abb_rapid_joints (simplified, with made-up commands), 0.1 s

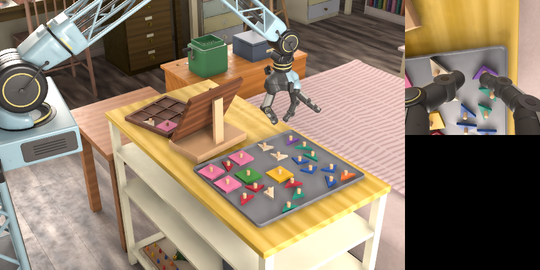R joints -1 57 -2 77 2 46 2, 857 -5 96, 0 0 -100, 100 -5 0, 20, tips 0 -23 176, 30 126 156, 0 20 178, -30 126 156. Torso joints 575. Base. Camera -34 -1352 983, 35 79 -51, 90 -43 -4
MoveAbsJ [-0.7,56.7,-1.8,77.0,1.8,46.5,1.6], v10, fine, tool0;
g_MoveTo 20.0;
Set_thumb [0.0,-23.1,175.8];
Set_index [30.3,125.8,156.0];
Set_middle [0.0,20.2,178.1];
Set_ring [-30.3,125.9,155.9];
Set_torso [574.7];
Set_base [0.0,0.0,0.0];

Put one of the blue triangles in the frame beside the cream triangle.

MoveAbsJ [3.6,56.7,-1.2,77.9,1.2,45.5,-3.5], v400, fine, tool0;
g_MoveTo 20.3;
Set_thumb [0.0,-23.5,175.6];
Set_index [30.3,127.6,154.1];
Set_middle [0.0,20.2,178.7];
Set_ring [-30.3,128.3,153.2];
Set_base [0.2,0.0,0.0];
